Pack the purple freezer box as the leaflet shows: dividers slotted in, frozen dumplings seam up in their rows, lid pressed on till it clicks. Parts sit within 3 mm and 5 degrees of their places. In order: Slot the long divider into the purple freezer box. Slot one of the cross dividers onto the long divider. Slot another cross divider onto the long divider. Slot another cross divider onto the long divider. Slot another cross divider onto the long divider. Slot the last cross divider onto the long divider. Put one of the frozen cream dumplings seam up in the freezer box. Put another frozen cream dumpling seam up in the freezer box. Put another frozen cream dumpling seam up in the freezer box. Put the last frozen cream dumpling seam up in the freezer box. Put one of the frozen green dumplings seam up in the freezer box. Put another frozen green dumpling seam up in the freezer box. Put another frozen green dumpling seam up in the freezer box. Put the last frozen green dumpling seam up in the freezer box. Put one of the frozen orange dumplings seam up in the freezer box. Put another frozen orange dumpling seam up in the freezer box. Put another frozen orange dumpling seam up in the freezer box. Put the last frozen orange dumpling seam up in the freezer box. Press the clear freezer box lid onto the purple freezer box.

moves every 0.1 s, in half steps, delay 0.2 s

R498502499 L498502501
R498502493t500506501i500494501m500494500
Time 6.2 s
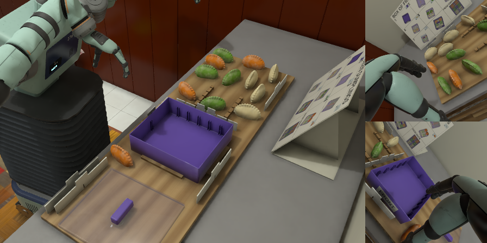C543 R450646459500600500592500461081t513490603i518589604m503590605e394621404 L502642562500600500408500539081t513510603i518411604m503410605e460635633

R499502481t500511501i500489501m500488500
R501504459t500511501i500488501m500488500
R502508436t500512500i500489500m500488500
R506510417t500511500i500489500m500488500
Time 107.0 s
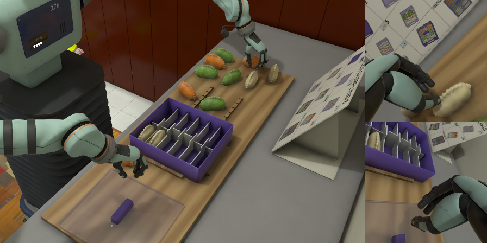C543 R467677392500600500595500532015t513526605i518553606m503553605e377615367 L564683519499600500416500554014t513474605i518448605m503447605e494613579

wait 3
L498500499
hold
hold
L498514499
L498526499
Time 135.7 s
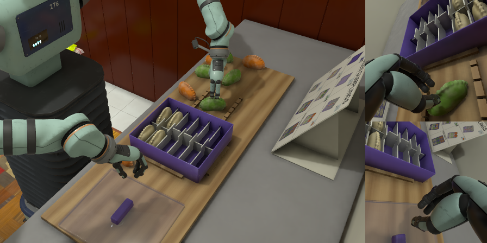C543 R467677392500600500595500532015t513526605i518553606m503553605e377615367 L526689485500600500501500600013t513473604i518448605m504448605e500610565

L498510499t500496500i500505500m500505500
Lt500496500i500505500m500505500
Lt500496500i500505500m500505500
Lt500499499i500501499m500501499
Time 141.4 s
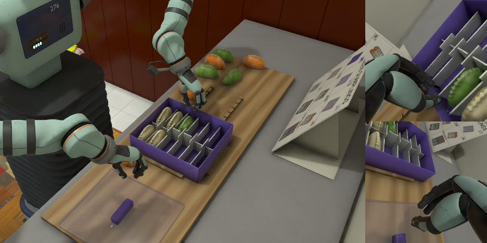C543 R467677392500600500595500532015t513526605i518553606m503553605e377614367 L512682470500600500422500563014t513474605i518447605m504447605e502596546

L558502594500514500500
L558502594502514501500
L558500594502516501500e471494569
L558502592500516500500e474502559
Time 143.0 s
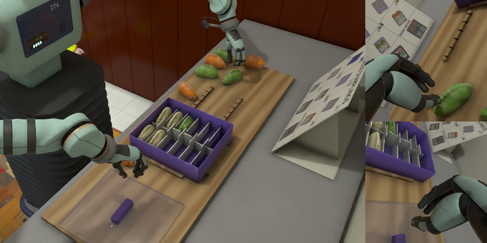C543 R467677392500600500595500532015t513526605i518553606m503553605e377614367 L546683523500600500444500583014t513474605i518447605m504447605e489600584

hold
L496514499501502498500
L496526499
L498530499500502500500
L498530499t500496500i499503500m500502500
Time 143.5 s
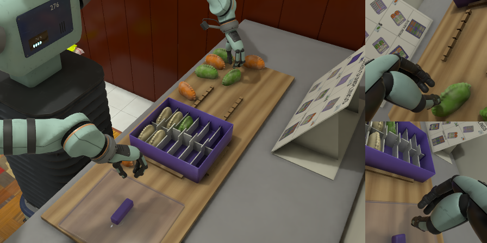C543 R467677392500600500595500532015t513526605i518553606m503553605e377614367 L546686523500600500444500583014t513474605i518447605m504447605e490601583

L498524501t500494500i499505500m500504500
L498518501i500505500m500504500
Lt500494500i500506500m500504500
Lt500495500i500506500m500504500
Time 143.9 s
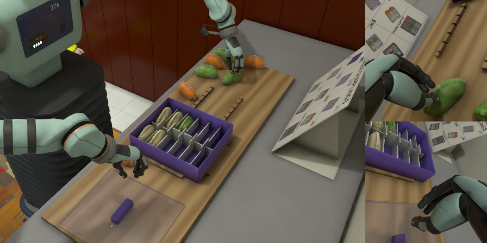C543 R467677392500600500595500532015t513526605i518553606m503553605e377614367 L546691523500600500445500583006t513469605i518451605m504450605e491604582

Lt500499500i500501500m500505501
Lt500497499i500503499m500501500
L498500499t500493498i500505498m500500499
L498490499
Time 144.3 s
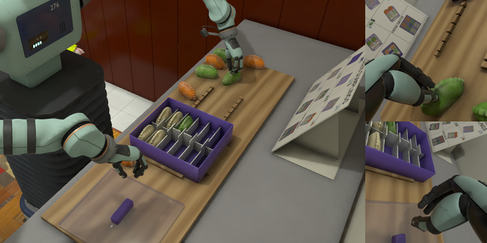C543 R467677392500600500595500532015t513526605i518553606m503553605e377614367 L546691523500600500445500583003t513469605i518453606m504453606e491604582

L498472499
L498442499t501494498m500502499
L495418495
L484412473500496500500e482452506
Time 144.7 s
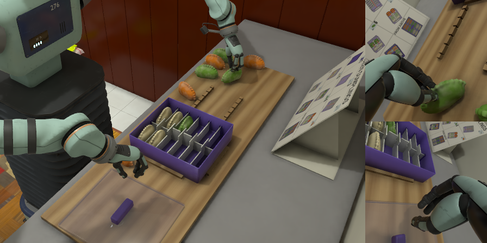C543 R467677392500600500595500532015t513526605i518553606m503553605e377614367 L546685523500600500445500583002t512467605i518454606m503452605e489601584

L472418449502492501500e491458494
L462444426502488501500e503468480
L456474410500484500500e519474461
L452490400498484501500e529480444
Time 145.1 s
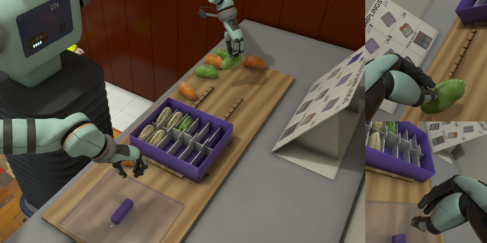C543 R467677392500600500595500532015t513526605i518553606m503553605e377614367 L541668512500600501440500580001t513467605i518454606m503452605e487592583

L450498400499484502500
L448502399500482500500
L448502399498482499500
L448500399498484499500
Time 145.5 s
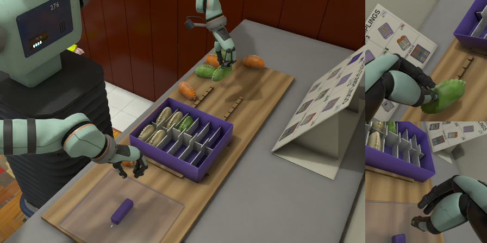C543 R467677392500600500595500532015t513526605i518553606m503553605e377614367 L529667488500600501430499571001t513467605i518454606m503452605e494589569

L450500402498484499500e524492403
L450506402498484499500e518494393
L451512404499484502500e511500387
L455522412499484502500
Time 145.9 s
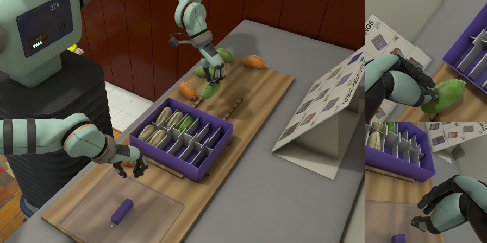C543 R467677392500600500595500532015t513526605i518553606m503553605e377614367 L519668468500600500422500563001t513467605i518454606m503452605e500588548

L460530425498488499500
L472528449498492499500
L485520471498494499500
L492512490
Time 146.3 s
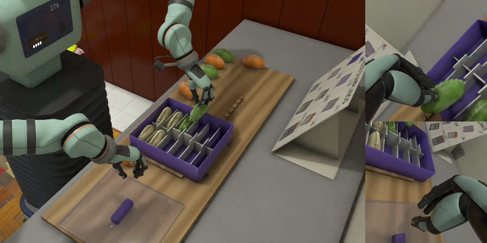C543 R467677392500600500595500532015t513526605i518553606m503553605e377614367 L511673452499600500417499555001t513467605i518454606m503452605e500591528

L496504499
hold
hold
hold
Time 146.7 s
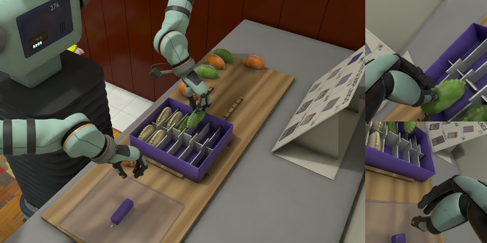C543 R467677392500600500595500532015t513526605i518553606m503553605e377614367 L510674450500600500416500554001t513467605i518454606m503452605e500592526

hold
L501500504
hold
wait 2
L499500502501494498500
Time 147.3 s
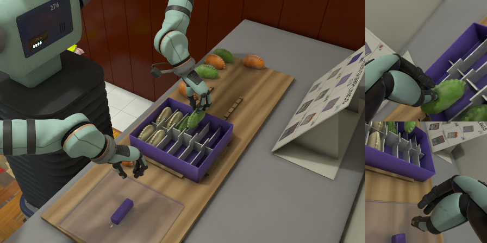C543 R467677392500600500595500532015t513526605i518553606m503553605e377614367 L511674450500600500416500554001t513467605i518454606m503452605e500592527

L498500501501488496500
L498500501499486496500
L498502501499488498500
L498506501
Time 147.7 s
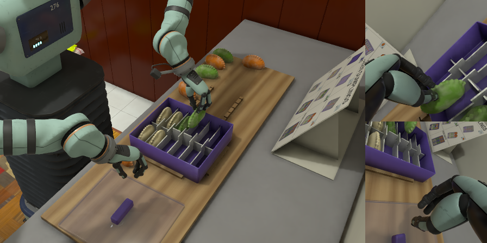C543 R467677392500600500595500532015t513526605i518553606m503553605e377614367 L511674450501600500413501550001t513467605i518454606m503452605e500591525

L498512501500498500500
L499522502t502495499m500503499
L499532502
L498540501
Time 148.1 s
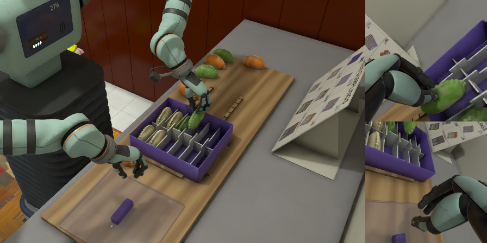C543 R467677392500600500595500532015t513526605i518553606m503553605e377614367 L511677450502600500411502546001t513467605i518454606m503452605e500593523

L498544501
L499542502
L499536502e501516490
L497528503e500512492
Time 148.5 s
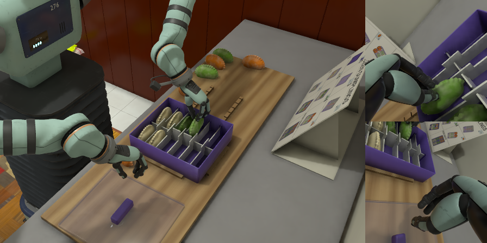C543 R467677392500600500595500532015t513526605i518553606m503553605e377614367 L511684450502600500411502546001t513467605i518454606m503453605e501600521

L498520501t501496498i499503499m500501499
L498514501t500498500i500501500m500501500
L499508502t500501500i500499500m500499500
L499504502t500501500i500499500m500498500
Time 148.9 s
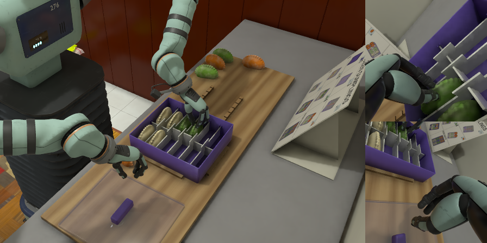C543 R467677392500600500595500532015t513526605i518553606m503553605e377614367 L510690450502600500411502546002t513468605i518454606m503453605e501602520

Lt500502500i500498500m500497500
Lt500503500i500497500m500497500
Lt500506499i500494499m500494500
Lm500496500
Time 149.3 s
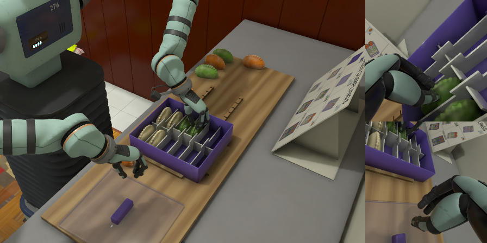C543 R467677392500600500595500532015t513526605i518553606m503553605e377614367 L510691450502600500411502546006t513470605i518452606m503450605e501603519

Lm500498500
Lt499494500i500505500m500504500
Lt500494500i500504500
Li500505500m500505500
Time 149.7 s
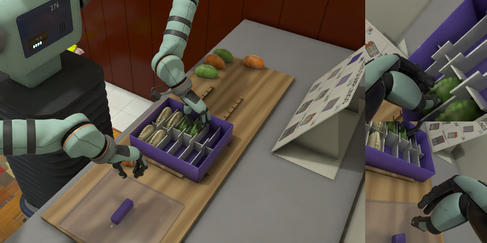C543 R467677392500600500595500532015t513526605i518553606m503553605e377614367 L510691450502600500411502546015t513474604i518447605m503447605e501603519

Lt500494500i500505500m500505500
Lm500505500
Lt500500499i500504500m500505500
Lt500496498i499503499m500501499
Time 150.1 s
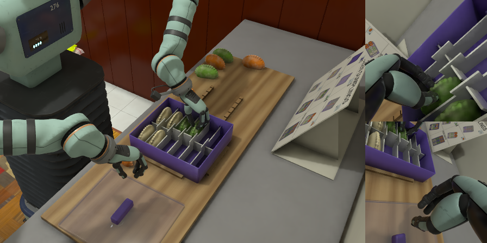C543 R467677392500600500595500532015t513526605i518553606m503553605e377614367 L510691450502600500411502546003t513468605i518453606m503453606e501603520

Lt500494498
hold
hold
L499492502
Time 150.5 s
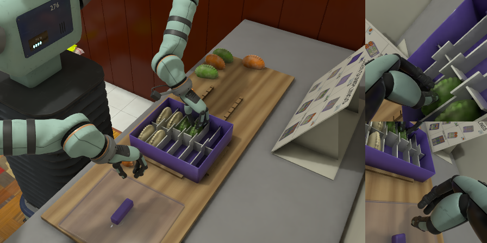C543 R467677392500600500595500532015t513526605i518553606m503553605e377614367 L510691450502600500411502546002t513468605i518454606m503453605e501603520

L499480502
L498466501
L498452501
L498446501
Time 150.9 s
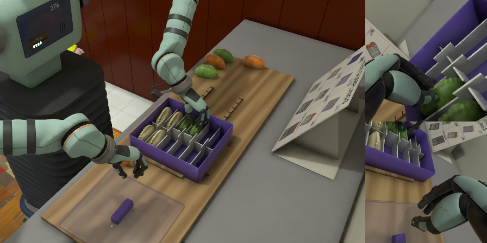C543 R467677392500600500595500532015t513526605i518553606m503553605e377614367 L510686450502600500411502546002t512467605i518453606m503453605e501600521

L499448502
L499462502
L499476502
L499488502
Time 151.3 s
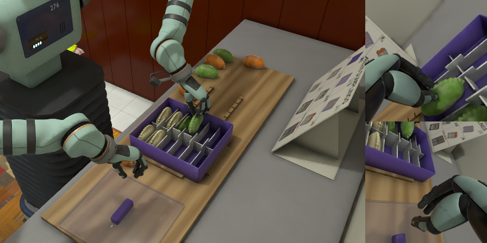C543 R467677392500600500595500532015t513526605i518553606m503553605e377614367 L510676450502600500411502546002t512467605i518453606m503453605e500593524

hold
hold
L498500501501504498500
L498500501501510498500
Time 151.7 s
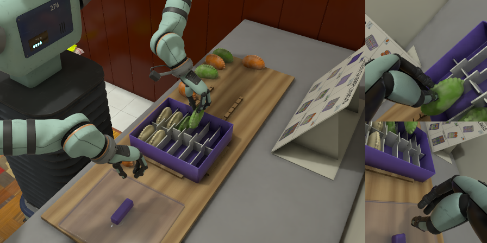C543 R467677392500600500595500532015t513526605i518553606m503553605e377614367 L510674450502600500411502546002t512467605i518453606m503453605e499592524

L498502501499512498500
L498502501499512498500e501496504
L498506501
L498512499
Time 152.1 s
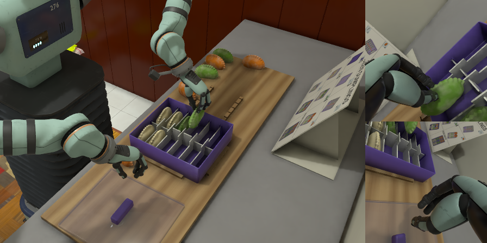C543 R467677392500600500595500532015t513526605i518553606m503553605e377614367 L510674450504600499415504553002t512467605i518453606m503453605e500592525

L500524500
L499532502
L499540504
L499544502
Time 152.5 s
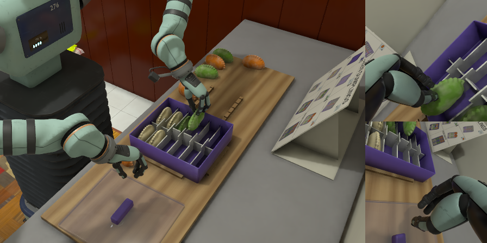C543 R467677392500600500595500532015t513526605i518553606m503553605e377614367 L510678450504600499416503553002t512467605i518453606m503453605e500595524

L498542501
L498536501
L499526502
L499520502t501497499
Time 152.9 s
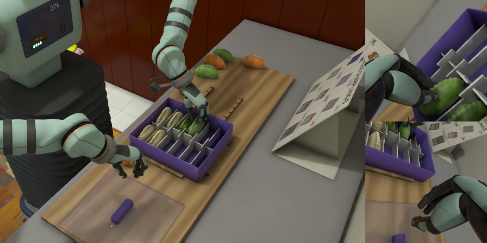C543 R467677392500600500595500532015t513526605i518553606m503553605e377614367 L510687450504600500415503553002t512467605i518453606m503453605e501601522

L498514501t500499500i500501500m500501500
L498510501t500501500i500499500m500499500
Lt500501500i500498500m500498500
Lt500502500i500498500m500497500
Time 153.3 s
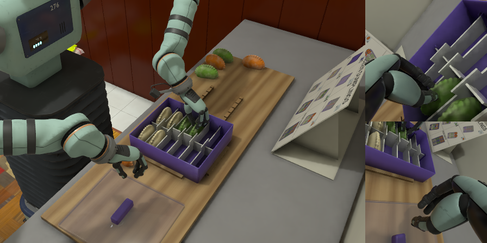C543 R467677392500600500595500532015t513526605i518553606m503553605e377614367 L510691450504600499416503553003t512468605i518453606m503453605e502604522

Lt500503500i500497500m500497500
Lt500506500i500494500m500495500
Li500496500m500497500
Lt500503500
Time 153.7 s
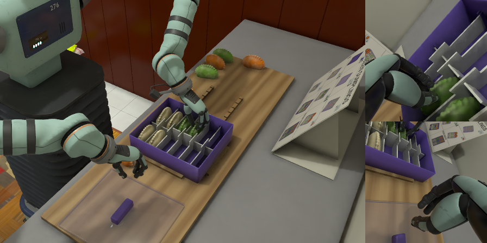C543 R467677392500600500595500532015t513526605i518553606m503553605e377614367 L510691450504600499416503553010t512471605i518449606m503449605e502604522

hold
Le510534525
Le515572545
Le511586551
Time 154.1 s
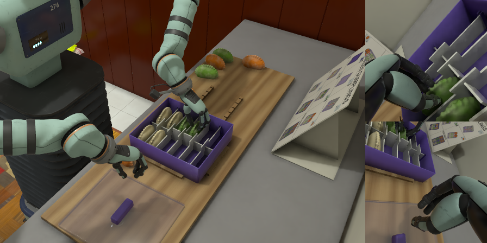C543 R467677392500600500595500532015t513526605i518553606m503553605e377614367 L510691450504600499416503553014t512474605i518447606m503447605e502607524

Le503590544
L498504501498502499500e496596540
Li500500499e487598534
L499502502e480598528
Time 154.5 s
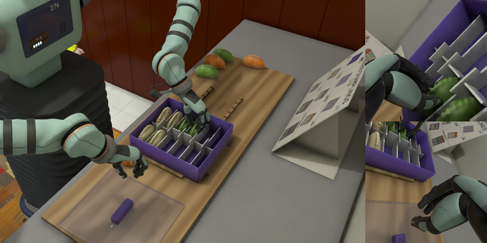C543 R467677392500600500595500532015t513526605i518553606m503553605e377614367 L510691450503600499416503554015t512474605i518447606m503447605e503626533

Le470600519
Le462604511
Le452602502
Le442600493
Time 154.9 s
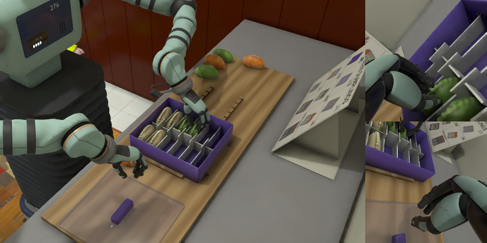C543 R467677392500600500595500532015t513526605i518553606m503553605e377614367 L510691450503600499416503554015t512474605i518447605m503447605e497648538

Le436592483
L499494504e455560484
L499480504502500501500
L502466517501506502500
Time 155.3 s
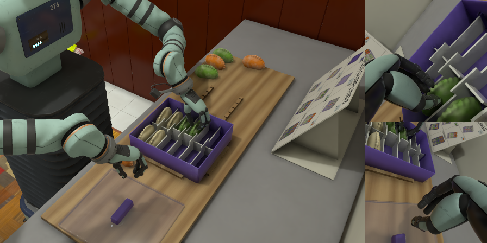C543 R467677392500600500595500532015t513526605i518553606m503553605e377614367 L510691450503600499416503554015t512474605i518447605m503447605e486666536

L505458535501516504500
L507470553501526504500
L509488569501532502500
L511498577500536500500
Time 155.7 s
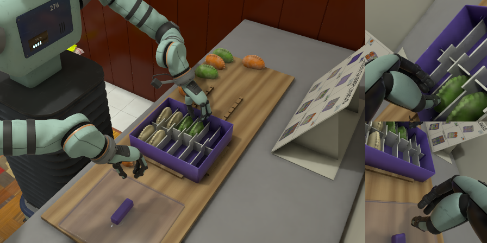C543 R467677392500600500595500532015t513526605i518553606m503553605e377614367 L511682457501600500423500563015t512474605i518447605m503447605e489663543

L511500577500536500500
L511502577499536502500
L511502575499536502500
L509502577502538501500
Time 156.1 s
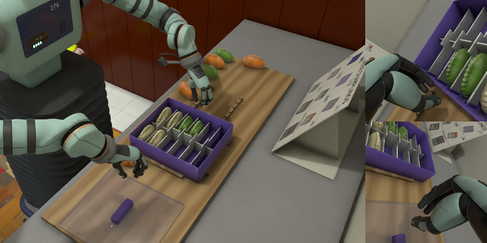C543 R467677392500600500595500532015t513526605i518553606m503553605e377614367 L514682471501600500440501580015t512474605i518447605m503447605e488659563

L509502577502538501500e480476569
L511502575499536502500e477480562
L511502575499536502500e479476556
L511502575502536501500e480476551
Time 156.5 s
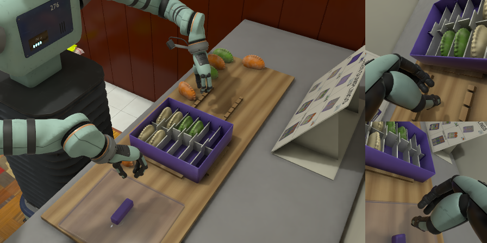C543 R467677392500600500595500532015t513526605i518553606m503553605e377614367 L516682488501600500464500593015t512474605i518447605m503447605e483654579

L511502575500536500500
L509504575500536500500
L509502575502536501500
L511502577502536501500
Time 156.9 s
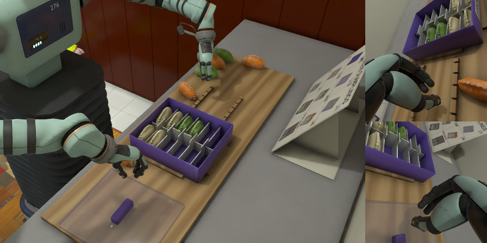C543 R467677392500600500595500532015t513526605i518553606m503553605e377614367 L519682507501600499495501600015t512474605i518447605m503447605e479649589

L511504575501534502500
L510508573501534502500
L509508569502532501500
L507506553502526501500
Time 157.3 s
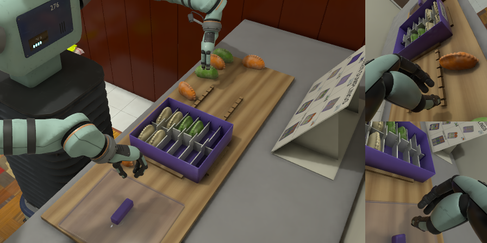C543 R467677392500600500595500532015t513526605i518553606m503553605e377614367 L521682521500600499518501598015t512474605i518447605m503447605e476645594

L503506534502516501500
L500504516502508501500
hold
L498502501
